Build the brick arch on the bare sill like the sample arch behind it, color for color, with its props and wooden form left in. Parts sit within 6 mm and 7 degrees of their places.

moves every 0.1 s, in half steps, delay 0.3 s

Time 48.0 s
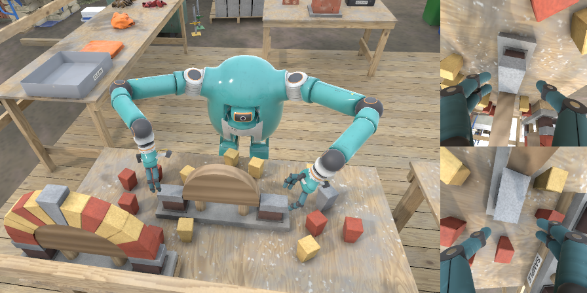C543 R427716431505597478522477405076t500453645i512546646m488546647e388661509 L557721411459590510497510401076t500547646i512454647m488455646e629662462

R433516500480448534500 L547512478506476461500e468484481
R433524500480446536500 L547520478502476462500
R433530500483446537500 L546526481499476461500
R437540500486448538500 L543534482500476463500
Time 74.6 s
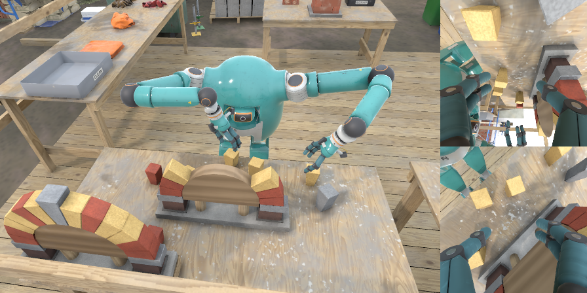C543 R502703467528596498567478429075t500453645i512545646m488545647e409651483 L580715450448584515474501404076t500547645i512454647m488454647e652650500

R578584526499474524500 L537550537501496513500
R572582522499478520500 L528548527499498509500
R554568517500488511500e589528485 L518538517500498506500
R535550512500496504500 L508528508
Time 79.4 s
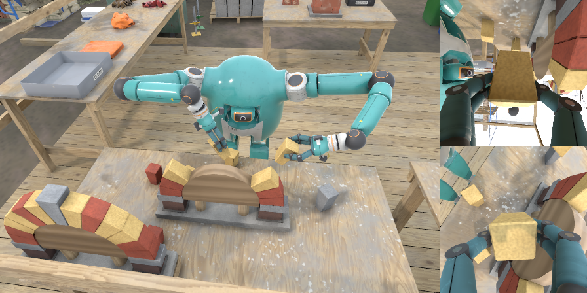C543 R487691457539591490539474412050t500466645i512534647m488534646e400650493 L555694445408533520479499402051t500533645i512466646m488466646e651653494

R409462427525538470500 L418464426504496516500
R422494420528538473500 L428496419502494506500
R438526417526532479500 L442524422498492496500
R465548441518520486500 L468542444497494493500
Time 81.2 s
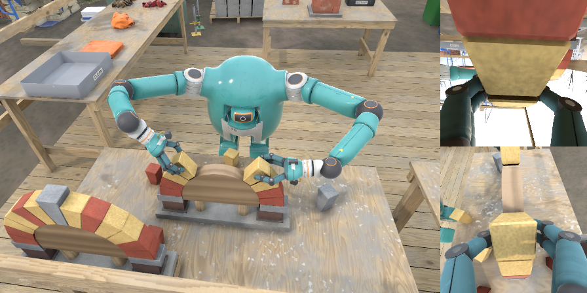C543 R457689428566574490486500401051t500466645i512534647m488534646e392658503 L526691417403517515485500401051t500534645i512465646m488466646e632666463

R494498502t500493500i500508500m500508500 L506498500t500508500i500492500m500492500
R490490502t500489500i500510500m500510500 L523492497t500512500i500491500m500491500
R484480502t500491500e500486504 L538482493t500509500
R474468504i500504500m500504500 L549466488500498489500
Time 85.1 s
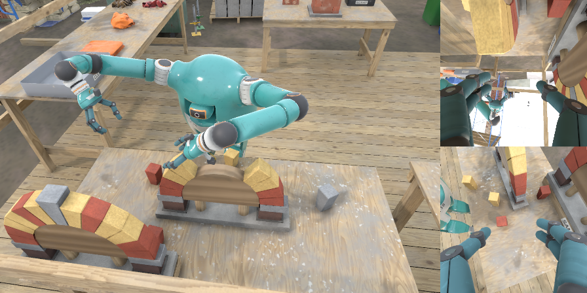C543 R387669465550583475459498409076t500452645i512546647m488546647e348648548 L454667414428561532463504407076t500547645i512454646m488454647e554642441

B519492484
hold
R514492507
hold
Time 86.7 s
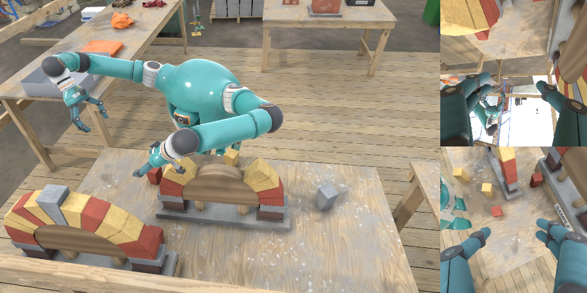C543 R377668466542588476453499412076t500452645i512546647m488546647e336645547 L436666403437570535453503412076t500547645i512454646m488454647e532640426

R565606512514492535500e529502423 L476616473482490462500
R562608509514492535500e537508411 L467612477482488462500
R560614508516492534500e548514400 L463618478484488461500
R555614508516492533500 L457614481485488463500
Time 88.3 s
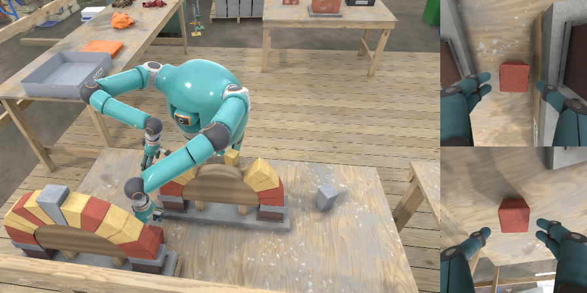C543 R414733472477597508467500406076t500452645i512546647m488546647e362657498 L427736388501600500470500405076t500547645i512454646m488454647e490654421

L500498500
hold
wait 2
R500524500t500509501i500492500m500492500 L499516498t500491500i500509500m500508500
R499550498t500513501i500488500m500488500e505524491 L499534498t500487500i500512500m500512500e490512502
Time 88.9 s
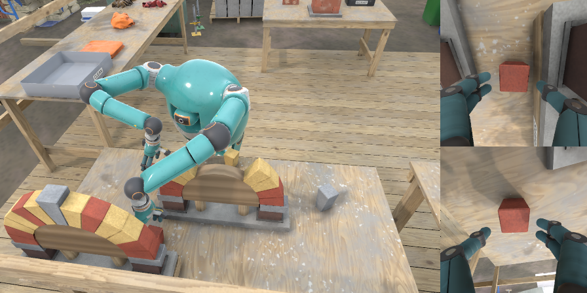C543 R414733472477597508467500406076t500452645i512546647m488546647e362657498 L427735388501600500470500405076t500547645i512454646m488454647e490654421

R499562498t500513500i500488500m500488500 L499544498t500487500i500512500m500512500
R499556498t500511500i500489500m500489500 L499536498t500493500m500507500
R501544502t500507499i500494499m500494499 L502530499t500494499i500505499m500505499
R500524500t500518495i500486497m500486497 L500516500t500483496i500514497m500513497
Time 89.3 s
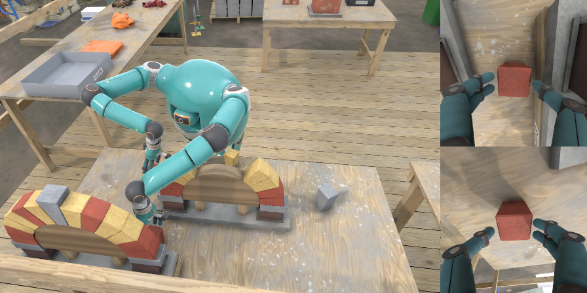C543 R414740472477597508467500406060t500461646i512538647m488538647e363659497 L427740388501600500470500405059t500539645i512462646m488462647e489656421

R500514500t500529490i500478494m500478494 L500508500t500471491i500522495m500522495
R500510500500500500500t500531489i500477494m500477494 L500508500500498500500t500470491i500523495m500522495
Rt500532489i500475494m500475494 Lt500468489i500525494m500524494
R498502501 L500502500
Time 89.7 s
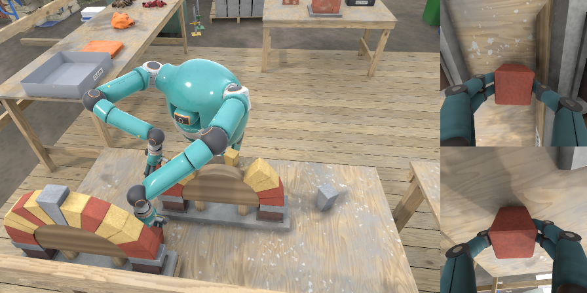C543 R414747472477597508467500406051t500465645i512534646m488534646e363665496 L427744388501600500470500405052t500535645i512466646m488466646e488659421

R498486501 L501484502
R496464502 L503458503
R485432506497502497500 L503420507502502504500
R469416515495504493500 L505394517503506507500
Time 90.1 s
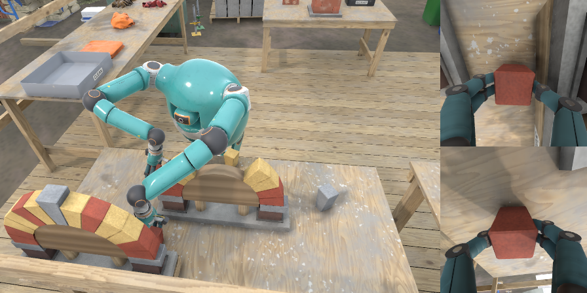C543 R414747472477597508467500406050t500466645i512534646m488534646e363665496 L427744388501600500471500404051t500534645i512466646m488467646e488659421

R444422527492506486500e431450578 L509384527506510515500
R421436539490510480500e408462613 L512384534510512520500
R409450548488512477500e404476641 L515388541513514521500
R405462554488512477500e414490659 L517390547511514521500
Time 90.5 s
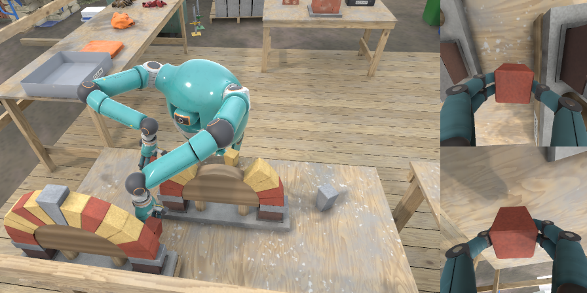C543 R409733474481598506465499406050t500466645i512534646m488534646e358658501 L428727390497600502468501405051t500534645i512466646m488466646e493651422

R404466557488512477500e434490670 L520390548511514521500
R406472560490512476500 L522394549512514523500
R408476566490512476500 L522396549510514524500
R410478570491512478500 L525398550509512522500
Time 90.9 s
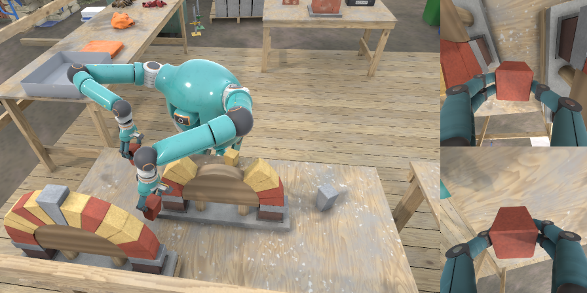C543 R390724484498600497457497410050t500466645i512534646m488534646e339652531 L431703399482598511458502409051t500534645i512466646m488466646e508640423

R415480576492510482500 L526396552508510518500e552476522
R421480582494508485500 L528398553506508515500e547474524
R433480588 L531398554504506509500e539472525
R441480593 L535400553e530472525
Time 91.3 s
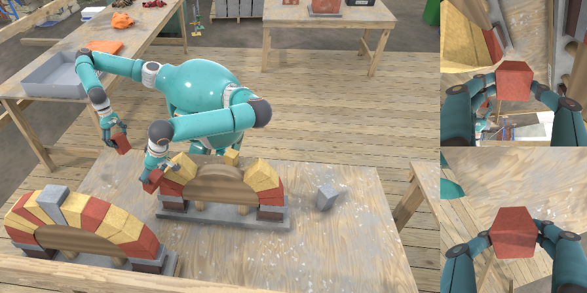C543 R371719499515598489449498414050t500466645i512534646m488534646e333651569 L436681410468593520450501414051t500534645i512466646m488466646e523635426

R450480594502500499500 L539402549e526472526
R459478588 L540410544
R465480566 L530426535
R470486543 L519448525
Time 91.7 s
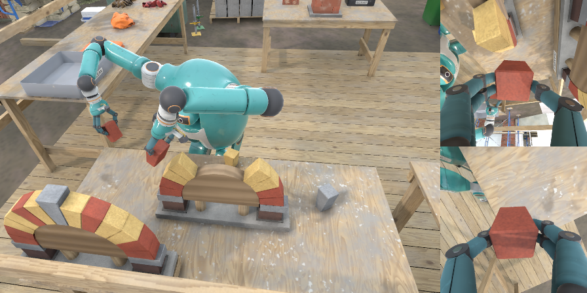C543 R358715518520597487447499415050t500466645i512534646m488534646e343649597 L442659422463590523447500415051t500534645i512466646m488466646e531629432

R482492520 L509472511
R494496507
L502496499
hold
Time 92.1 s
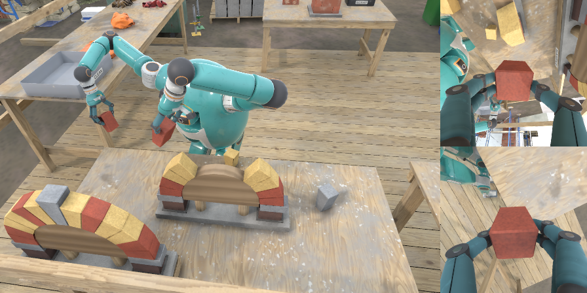C543 R351712531520597487447500415050t500466645i512534647m488534646e353647611 L448645429463590523447500415051t500534645i512466646m488466646e535625436

hold
hold
L500498500 B497501504
B490503515
B480506531
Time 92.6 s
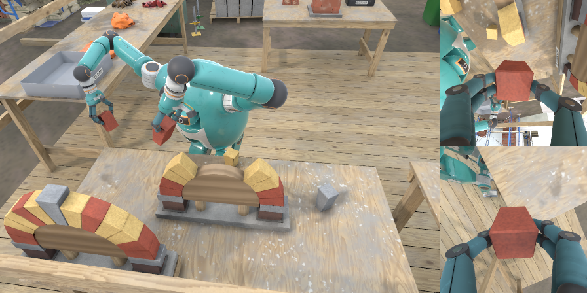C543 R351712531520597487447500415050t500466645i512534647m488534646e353647611 L448645429464590523447500415051t500534645i512466646m488466646e535625436

B470508546
B461510558
B456511565
B454511569
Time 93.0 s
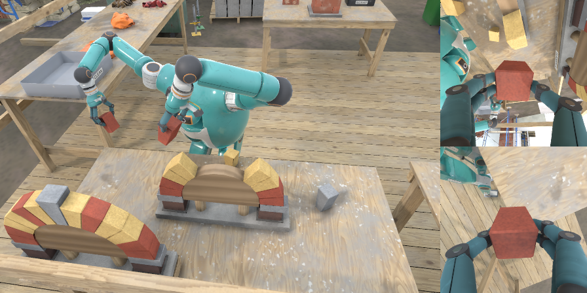C543 R354712528521597488451500413050t500466645i512534647m488534646e353647609 L456645430463590522451501413051t500534645i512466646m488466646e543625442

B454510569
B458510564
B464509554
R497498499 B473507542
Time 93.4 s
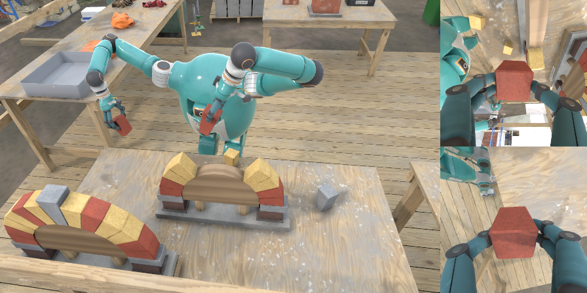C543 R373712520522597492468500405050t500466645i512534647m488534646e357647599 L492645443459590514468500405051t500534645i512466646m488466646e574625470

B483505527
B493502511
hold
hold
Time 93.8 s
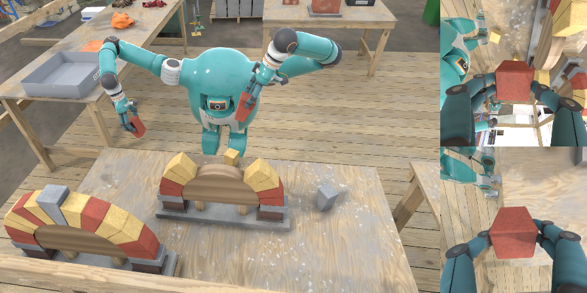C543 R390712517523597496484500401050t500466645i512534647m488534646e361647591 L520645461457590507484500401051t500534645i512466646m488466646e597625501

hold
hold
hold
hold
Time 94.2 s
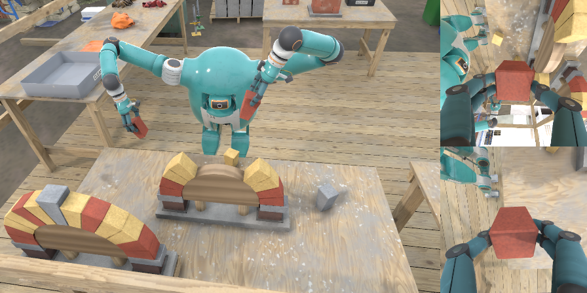C543 R391712516523597497486500401050t500466645i512534647m488534646e361647590 L522645462457590506486500401051t500534645i512466646m488466646e599625504

hold
R505484496 L500492500
R515468489500498500500 L500488500
R535452475500496500500 L497482493500504500500
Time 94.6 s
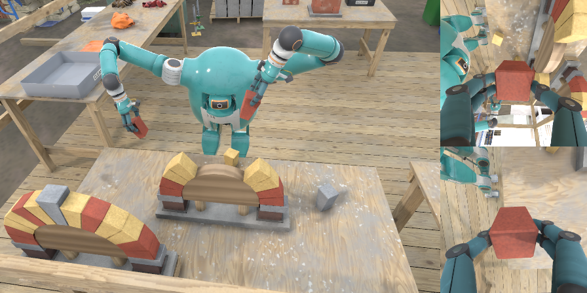C543 R392712516523597497486500401050t500466645i512534647m488534646e361647590 L523645462457590506486500401051t500534645i512466646m488466646e599625504

R557442459502494499500 L495478483499508498500
R572438444501492497500 L489480468499514498500
R582438436501492497500 L486486456500516500500
R585440433501492497500 L484498446502516499500
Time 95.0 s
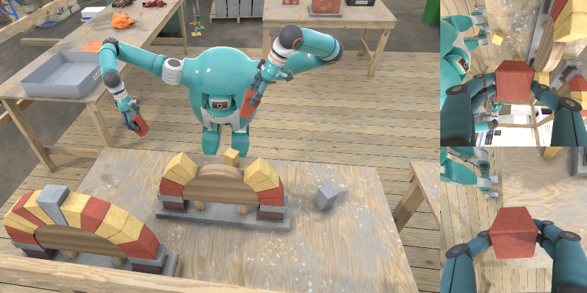C543 R395706513523597497488500401050t500466645i512534647m488534646e360647586 L522643462457590507485500401051t500534645i512466646m488466646e597624503

R587444432499490498500 L485508441501514502500
R585448428500490500500e526488375 L486520441502510504500
R584450426500492500500 L491526441502506506500
R586452426499494498500 L494532444500502506500
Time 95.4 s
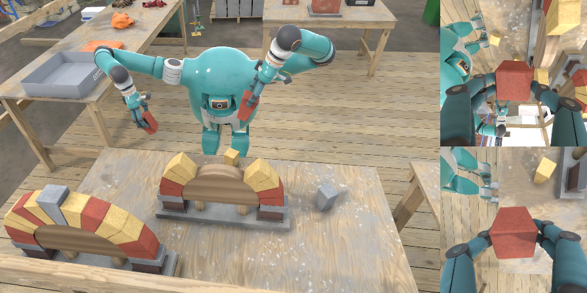C543 R412693500524597500494501400050t500466645i512534647m488534646e358647562 L520640453460591512474501403051t500534645i512466646m488466646e587622497

R585456424499494498500 L493536447501498508500
R583458423 L495538450501494508500
R581460419499496498500 L497540451501492508500
R578464416e583478418 L500544452501490508500
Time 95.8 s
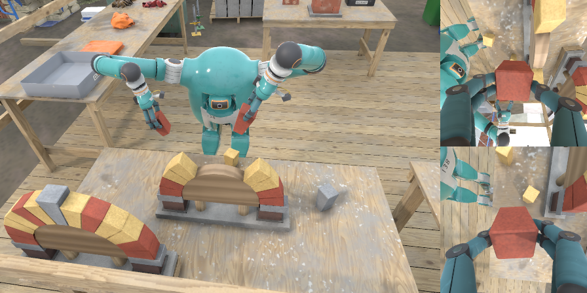C543 R430683484525597501500501400050t500466645i512534647m488534646e366645535 L517646440457589515469501405051t500534645i512466646m488466646e578626489

R577468414498500501500 L501546456500490506500
R576472410498504501500 L503548460500490504500
R572478408497506499500 L504550462500490504500
R566486404496510500500t500531490i500474493m500474493 L504550468502490504500
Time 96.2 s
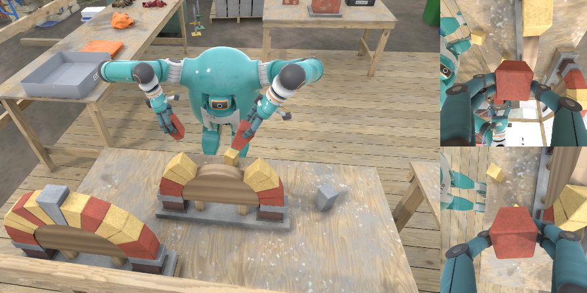C543 R447675466525597503503502400050t500466645i512534647m488534646e382641514 L516656429451586514474501403051t500534645i512466646m488466646e575632484

R557494403496514502500 L506546474502490504500
R543514404496518502500 L508540484e510514498
R526530411494518500500 L510532492499498503500
R504544442496514500500 L506522498
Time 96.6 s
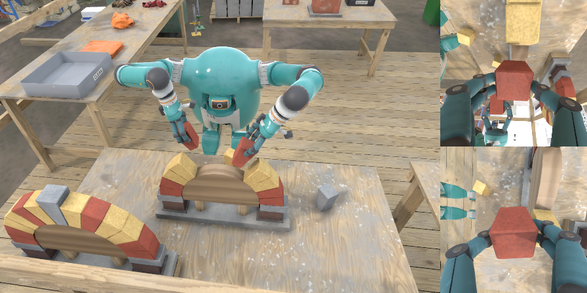C543 R463670445525597501499502400050t500466645i512534647m488534646e405639500 L516667421448585511481501402051t500534645i512466646m488466646e575638481

R489544474e496518495 L504514500
R484528493498504501500 L503506503
R491506499
R498498501 L501496502
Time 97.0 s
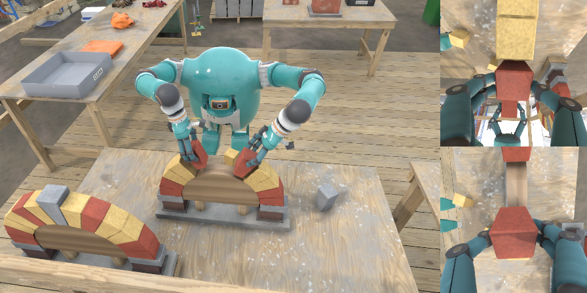C543 R470676428525597497488500401050t500466645i512534647m488534646e423643493 L518675418446584509484501401051t500534645i512466646m488466646e577641481

hold
L500498500
hold
hold
